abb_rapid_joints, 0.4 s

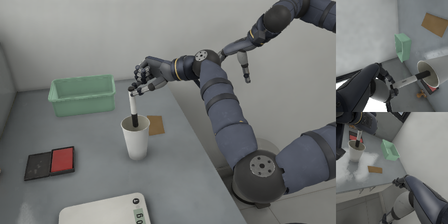R joints 99 19 -87 109 -117 93 -91, 504 11 1082, 0 0 -100, 100 0 0, 96, tips 15 -12 123, 21 106 124, 4 106 125, -13 107 122, -28 104 102. L joints 65 43 -56 101 16 -69 -13, 699 280 1103, 59 67 -45, -75 66 -1, 5, tips 16 -32 125, 16 -59 126, 7 -45 63, -10 -43 56, -22 -42 51. Torso joints 709. Camera 278 830 1486, 41 -72 -55, -87 -49 1
T_ROB_R: MoveAbsJ [98.5,19.0,-86.6,109.4,-117.3,93.0,-91.1], vmax, fine, tool0;
T_ROB_R: g_MoveTo 96.0;
T_ROB_R: Set_thumb [14.9,-12.0,123.1];
T_ROB_R: Set_index [21.1,105.6,124.2];
T_ROB_R: Set_middle [3.9,106.3,125.3];
T_ROB_R: Set_ring [-12.6,106.7,121.6];
T_ROB_R: Set_little [-28.2,104.3,102.2];
T_ROB_L: MoveAbsJ [64.8,43.0,-56.5,100.7,15.6,-68.9,-12.9], vmax, fine, tool0;
T_ROB_L: g_MoveTo 5.2;
T_ROB_L: Set_thumb [15.7,-31.8,124.6];
T_ROB_L: Set_index [15.8,-58.7,125.9];
T_ROB_L: Set_middle [6.6,-45.4,62.7];
T_ROB_L: Set_ring [-10.4,-43.1,56.1];
T_ROB_L: Set_little [-22.1,-42.0,50.9];
Set_torso [708.7];

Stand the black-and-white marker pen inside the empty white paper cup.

T_ROB_R: MoveAbsJ [98.4,19.0,-86.7,109.5,-117.5,92.9,-91.0], vmax, fine, tool0;
T_ROB_L: MoveAbsJ [56.8,43.0,-59.5,98.2,6.9,-62.0,-5.5], vmax, fine, tool0;
T_ROB_L: g_MoveTo 0.0;
T_ROB_L: Set_thumb [16.9,-41.7,122.2];
T_ROB_L: Set_index [17.3,-48.3,122.4];
T_ROB_L: Set_middle [6.5,-44.8,63.0];
T_ROB_L: Set_ring [-10.7,-42.6,55.8];
T_ROB_L: Set_little [-21.7,-41.8,51.1];
Set_torso [710.1];
